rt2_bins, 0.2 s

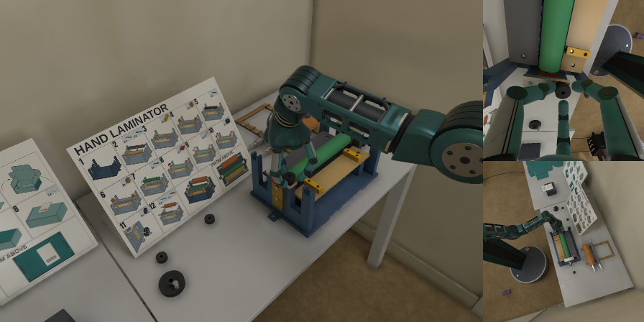R 460 301 157, -14 -4 -99, -96 -23 14, 32, tips 0 -23 152, 21 12 153, -22 12 153. Base. Camera -73 472 695, 75 -9 -66, -18 -98 -7

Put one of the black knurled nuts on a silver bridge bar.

0 130 129 128 128 126 167 199 128 128 128 128 128 128 128 128 128 128 128 128
